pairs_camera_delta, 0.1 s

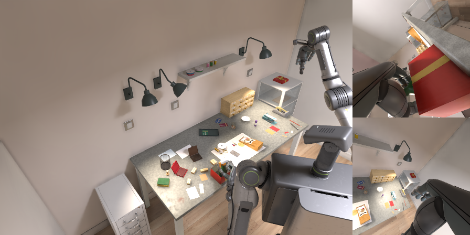R 733 -300 1331, 6 81 58, 29 -57 77, 114, tips 18 -13 147, 25 124 148, 5 125 149, -15 125 145, -33 123 122. L 321 333 1599, -60 -54 59, -79 49 -36, 30, tips 18 -32 148, 29 -79 149, 7 -80 149, -12 -47 78, -26 -47 68. Camera 2020, -6 -81 -59

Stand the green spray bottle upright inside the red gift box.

R: position x=+0 y=+0 z=+0 rotation rx=+0.1 ry=+0.0 rz=+0.0 | L: position x=+2 y=+0 z=-1 rotation rx=+0.0 ry=+0.0 rz=+0.1 grip=-1 thumb thumb_x=+0 thumb_y=+0 thumb_z=+0 index index_x=-1 index_y=+1 index_z=+0 middle middle_x=+1 middle_y=+1 middle_z=+0 ring ring_x=+0 ring_y=-1 ring_z=+1 little little_x=+0 little_y=+0 little_z=+2
